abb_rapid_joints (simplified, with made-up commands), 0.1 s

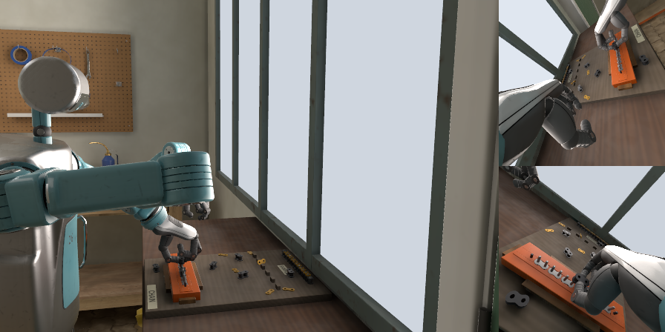R joints 110 16 -106 133 49 -89 126, 403 -2 56, 4 15 -99, 100 -2 4, 1, tips 18 34 107, 19 56 108, 6 44 67. L joints 49 53 -19 119 81 -88 -10, 466 239 102, 0 0 -100, -57 82 0, 15, tips 17 -25 106, 17 -68 108, 6 -43 74. Torso joints 233. Base. Camera 310 -1067 445, 24 96 -13, 97 -24 1
T_ROB_R: MoveAbsJ [109.5,15.6,-105.5,133.0,49.1,-89.2,126.3], v10, fine, tool0;
T_ROB_R: g_MoveTo 1.0;
T_ROB_R: Set_thumb [17.8,33.7,106.5];
T_ROB_R: Set_index [18.9,55.7,108.3];
T_ROB_R: Set_middle [6.4,43.7,66.6];
T_ROB_L: MoveAbsJ [49.3,52.6,-19.4,119.3,80.8,-87.8,-9.8], v10, fine, tool0;
T_ROB_L: g_MoveTo 15.2;
T_ROB_L: Set_thumb [17.2,-25.5,106.1];
T_ROB_L: Set_index [17.2,-67.9,107.6];
T_ROB_L: Set_middle [6.2,-43.4,74.2];
Set_torso [233.3];
Set_base [0.0,0.0,0.0];

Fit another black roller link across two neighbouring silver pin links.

T_ROB_R: MoveAbsJ [109.1,15.6,-106.0,133.0,48.3,-89.2,126.5], v20, fine, tool0;
T_ROB_R: g_MoveTo 0.0;
T_ROB_R: Set_thumb [17.7,34.8,105.5];
T_ROB_R: Set_index [19.6,51.7,106.2];
T_ROB_R: Set_middle [6.4,43.7,66.8];
T_ROB_L: MoveAbsJ [49.3,52.5,-19.5,119.4,80.8,-87.9,-9.8], v10, fine, tool0;
T_ROB_L: g_MoveTo 15.5;
T_ROB_L: Set_thumb [17.2,-25.4,106.1];
T_ROB_L: Set_index [17.1,-68.1,107.6];
T_ROB_L: Set_middle [6.2,-43.5,75.2];
Set_base [0.0,0.1,0.0];
